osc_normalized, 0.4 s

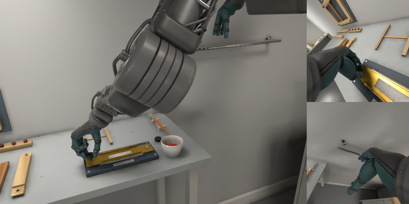R 409 -23 394, 6 12 -99, 97 -24 3, 96, tips 15 -12 123, 21 106 124, 4 106 125, -13 107 122. L 286 552 53, 0 0 -100, -50 -87 0, 20, tips 16 -28 124, 24 -62 125, 6 -64 125, -10 -43 56. Camera -428 551 477, 89 -29 -35, -33 -94 -5

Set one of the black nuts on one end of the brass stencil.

[0.000, 0.000, 0.000, 0.000, 0.000, 0.000, -1.00, 0.000, 0.000, 0.000, 0.000, 0.000, 0.000, 0.000, 0.000, 0.000, 0.000, 0.000, 0.000, 0.001, 0.000, 0.012, 0.000, 0.000, 0.000, 0.90, 0.000, 0.000, 0.000, 0.000, 0.000, 0.000, 0.000, 0.000, 0.000, 0.000, 0.000, 0.000]
